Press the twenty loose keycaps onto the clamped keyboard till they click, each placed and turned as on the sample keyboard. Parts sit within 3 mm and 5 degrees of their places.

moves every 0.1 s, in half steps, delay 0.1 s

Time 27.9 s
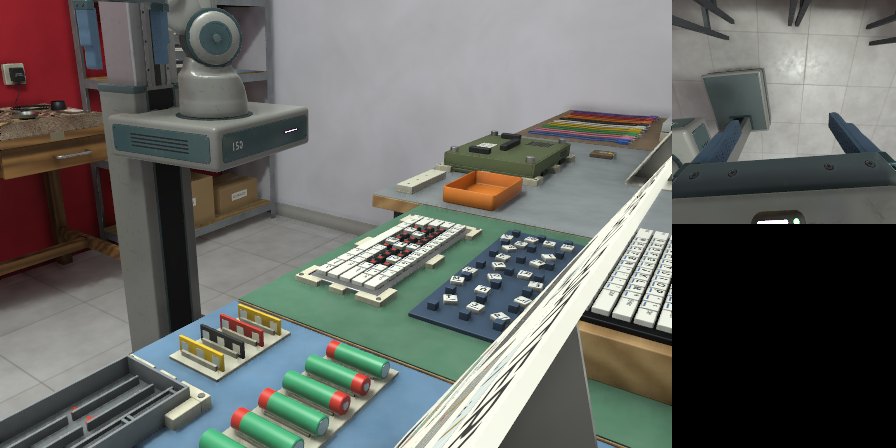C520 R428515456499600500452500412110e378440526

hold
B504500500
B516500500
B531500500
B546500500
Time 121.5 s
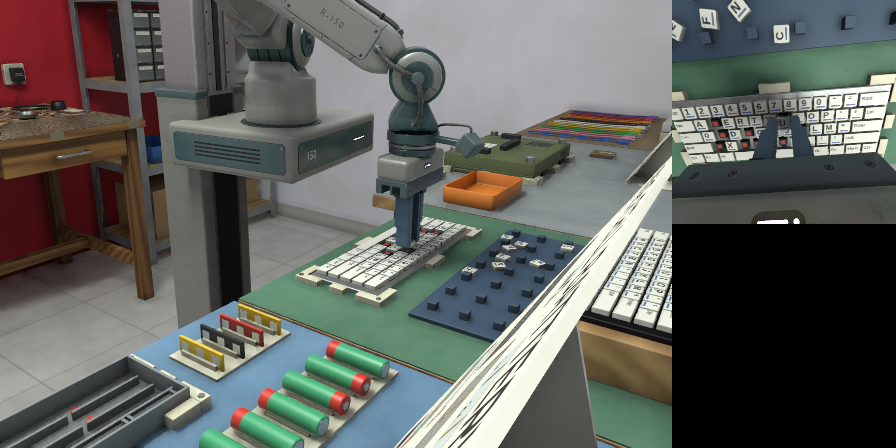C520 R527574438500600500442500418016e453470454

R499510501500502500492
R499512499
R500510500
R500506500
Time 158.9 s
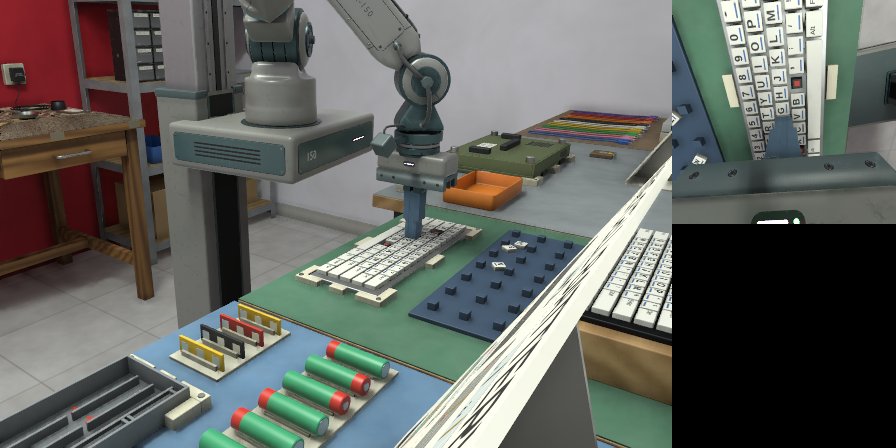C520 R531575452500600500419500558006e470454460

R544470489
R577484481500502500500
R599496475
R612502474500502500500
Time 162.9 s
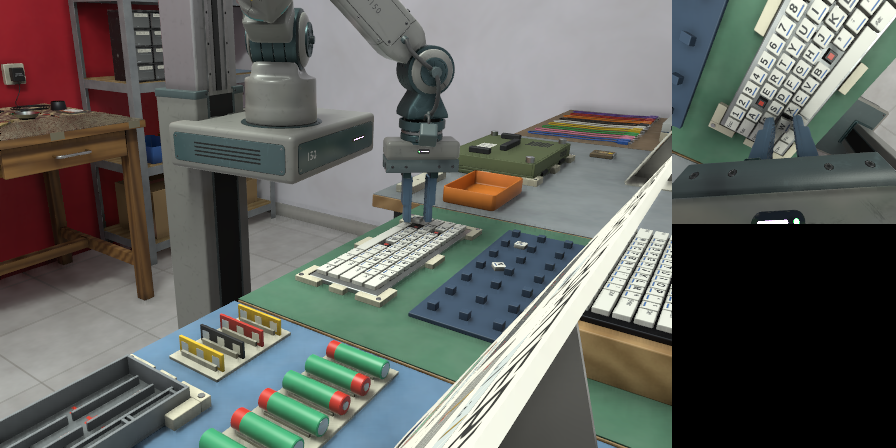C520 R534574464500600500400500496022e470456459

R500506500500508500490
R500508500500512500490
R500510500500510500500
R500510500
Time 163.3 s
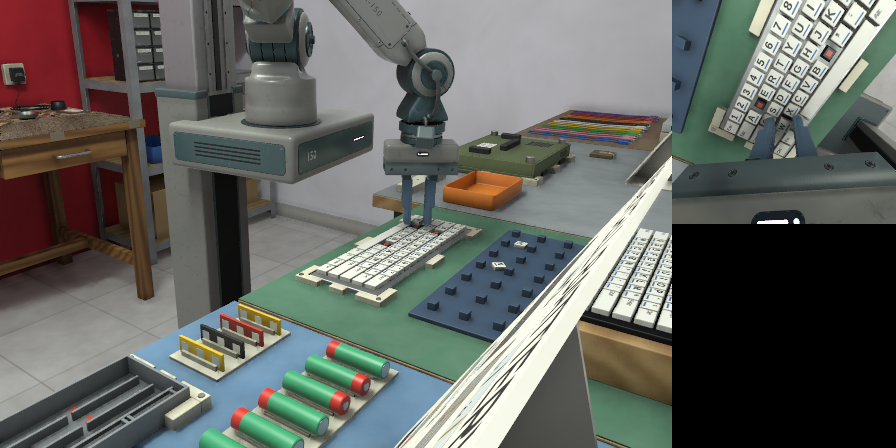C520 R534576464500600500400500502021e471456459

R500508500
R500502500500500500510
R500500500500500500505
hold
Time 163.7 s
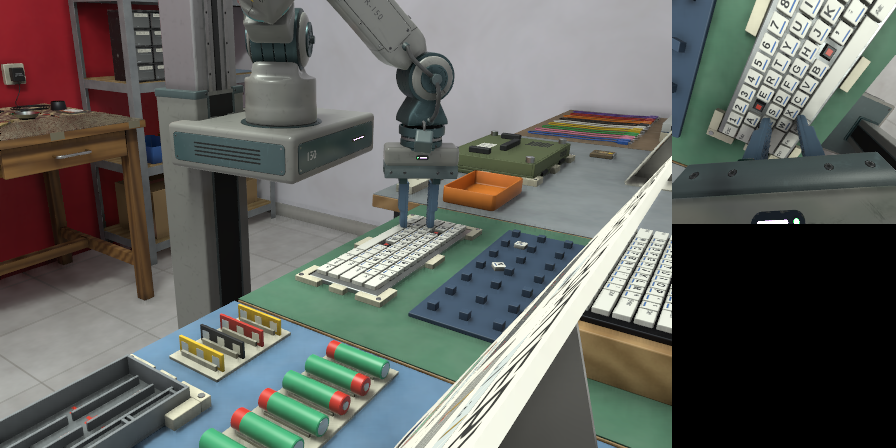C520 R534577464500600500400500502026e471457459

R500496500
R500490500
R500492503
R501496504500500500474
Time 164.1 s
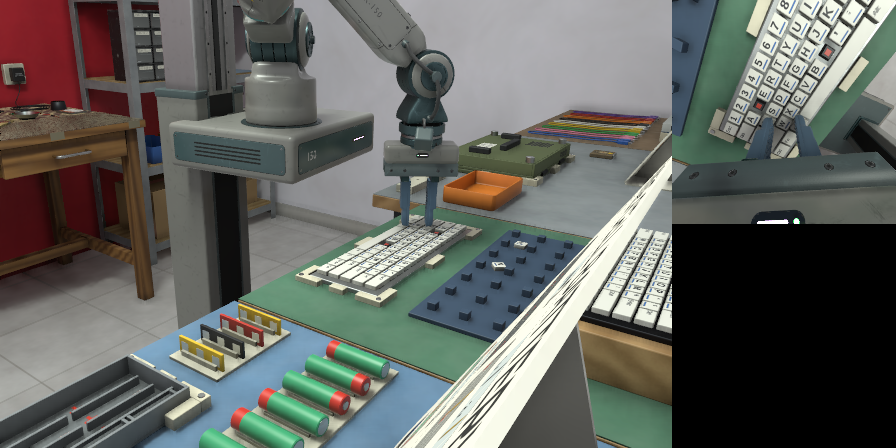C520 R534575464500600500400500502026e470456459

R501500504
hold
hold
R499502499
R500508500
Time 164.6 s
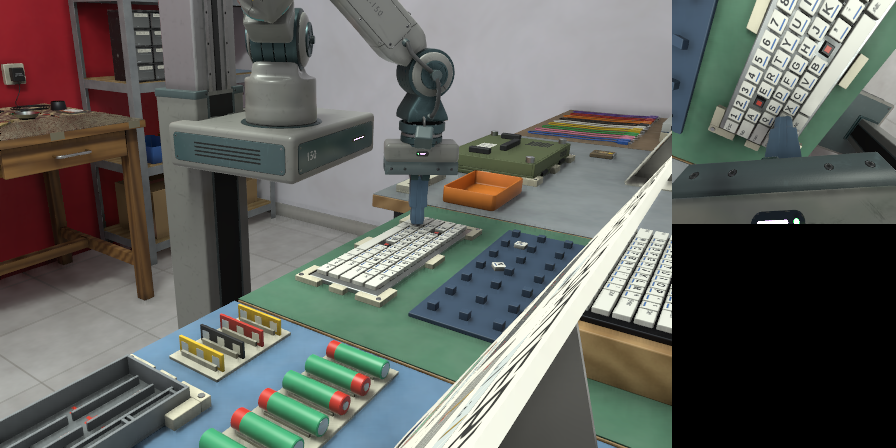C520 R534575464500600500400500502000e471456459

R500514500
R500516500
R500516500
R500516500
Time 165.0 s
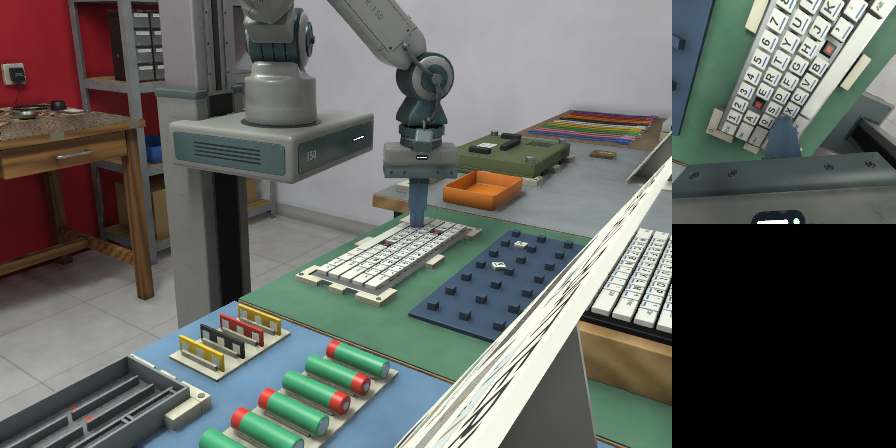C520 R534577464500600500400500502000e471457459

hold
hold
R500498500
R502480496500498500531
R515468475500484500500
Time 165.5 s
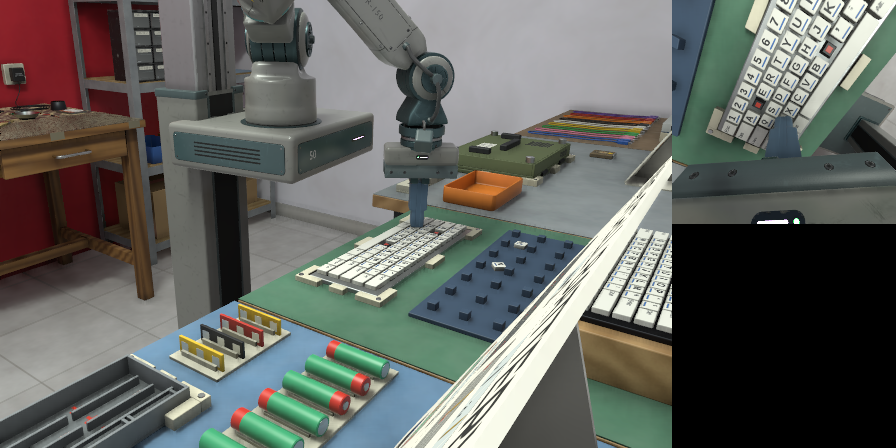C520 R534576464500600500400500502000e471456459

R531470450500468500500
R552484417501450499500
R568494394500434500500
R575502383499426499500
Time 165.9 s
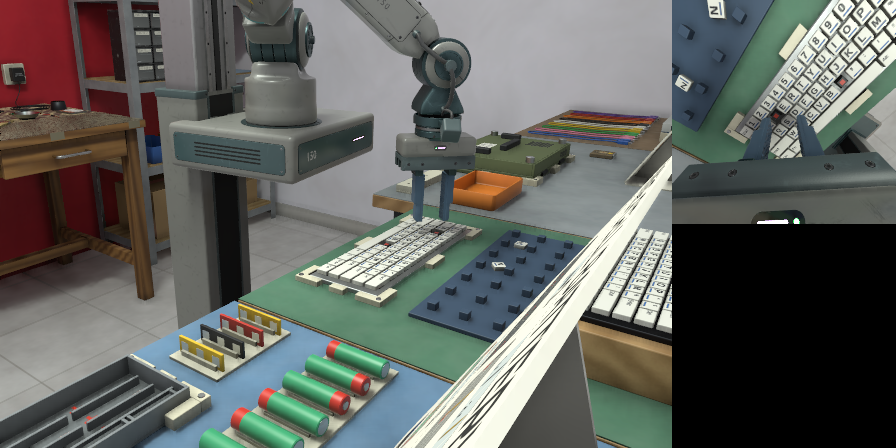C520 R542571452500600501403500475031e471464455

R572510386499428499500
R559518405499440499500
R544522433497456500500
R523516463497476500500
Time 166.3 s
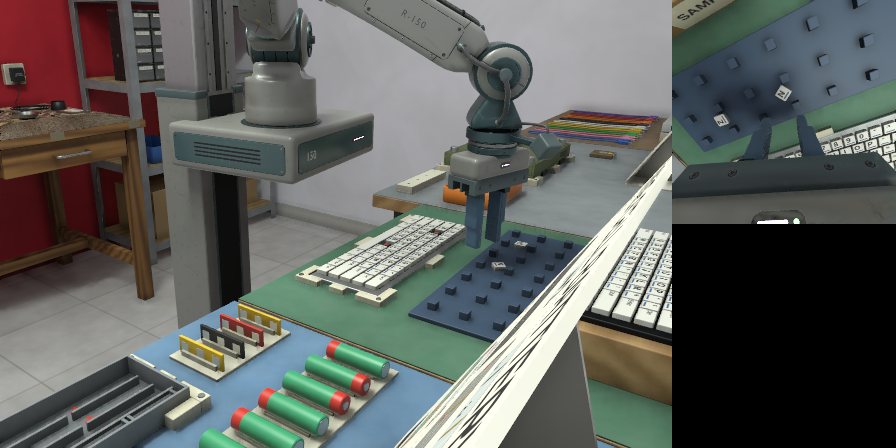C520 R555573430500600501425501434031e479478449

hold
R501500499
hold
hold
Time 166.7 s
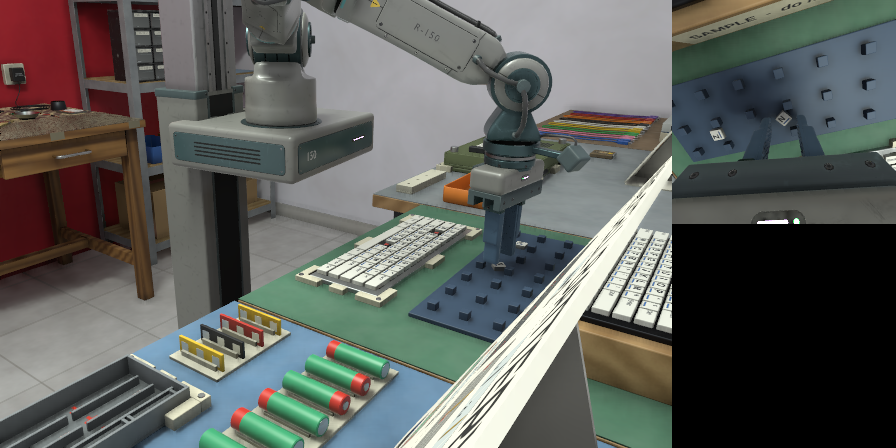C520 R557575427500600500429500429031e480480448

hold
R499506499
R499514499
R500516500
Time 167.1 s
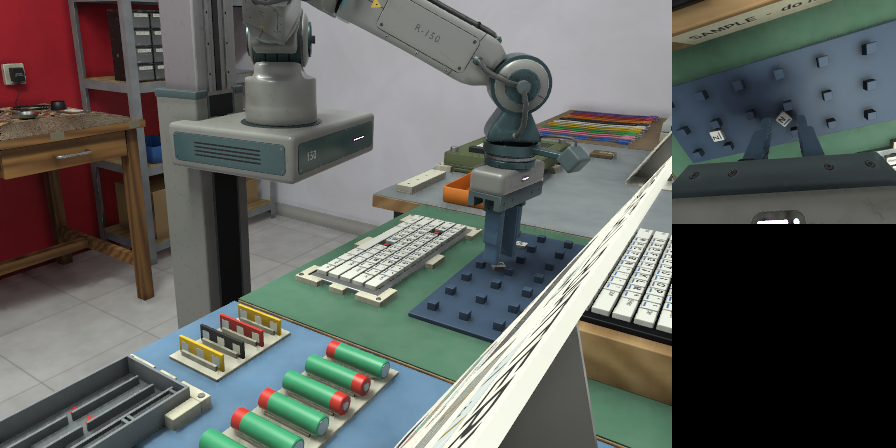C520 R557576427500600500429500429031e480480448

R500512500
R500506500
R500502500500502500497
R500500500500502500496
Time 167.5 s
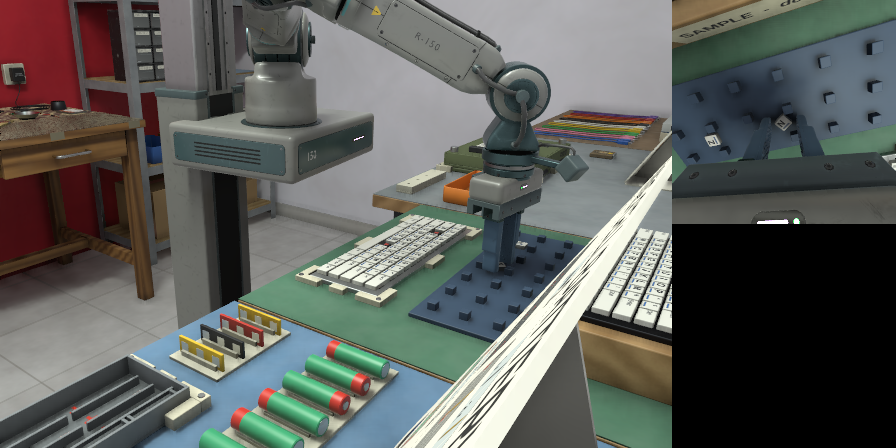C520 R557578427500600500429500430028e481481448

R500500500500500500500
R500500500500500500497
hold
R500500500500500500497
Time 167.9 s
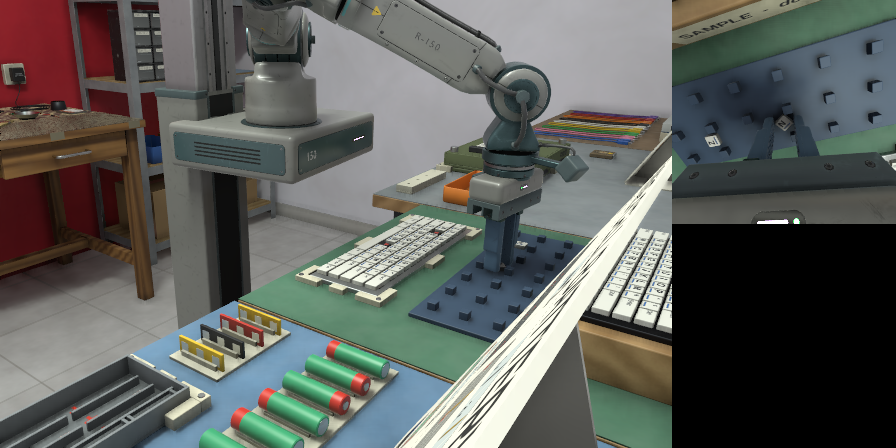C520 R557578427500600500429500430024e481481448

hold
hold
R500498500
R501484501
R497470503500502500500
